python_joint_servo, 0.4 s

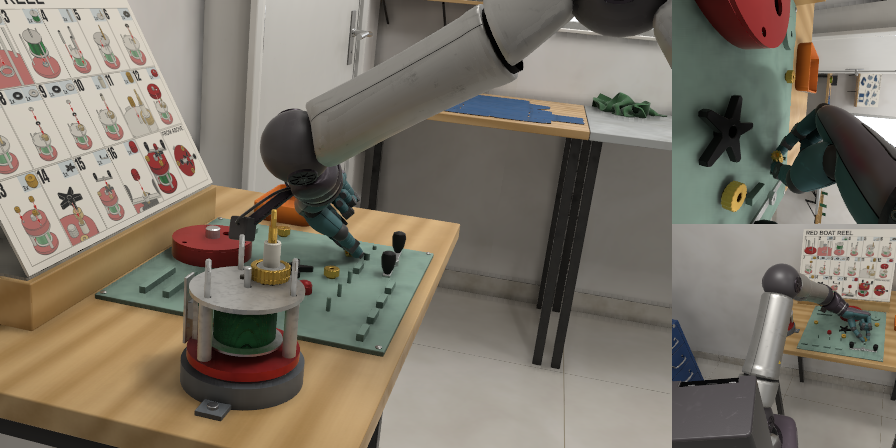R joints 24 47 -4 76 -58 67 58, 467 -397 15, -65 -24 -72, 34 -94 0, 1, tips 15 35 124, 16 58 126, 7 44 64, -10 41 57, -22 41 52. Torso joints 520. Base. Camera 588 554 339, -10 -95 -29, -99 8 8
arm.servo_j([0.417, 0.825, -0.071, 1.328, -1.021, 1.175, 1.008])
arm.gripper.move(0.001)
arm.move_thumb(0.015, 0.035, 0.124)
arm.move_index(0.016, 0.058, 0.126)
arm.move_middle(0.007, 0.044, 0.064)
arm.move_ring(-0.010, 0.041, 0.057)
arm.move_little(-0.022, 0.041, 0.052)
torso.move(0.520)
base.move(0.000, 0.000, 0.000)

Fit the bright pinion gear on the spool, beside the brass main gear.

arm.servo_j([0.452, 0.746, -0.033, 1.317, -1.001, 1.200, 0.944])
arm.gripper.move(0.000)
arm.move_thumb(0.016, 0.042, 0.122)
arm.move_index(0.017, 0.050, 0.124)
arm.move_middle(0.007, 0.045, 0.063)
arm.move_ring(-0.011, 0.043, 0.056)
arm.move_little(-0.022, 0.042, 0.051)
